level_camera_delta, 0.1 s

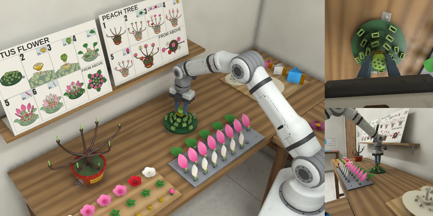R 96 1118 1360, 0 100 0, 84 0 -54, 30. Camera 1188, 0 63 78, 100 -1 0

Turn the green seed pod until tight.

R500500499500561500493
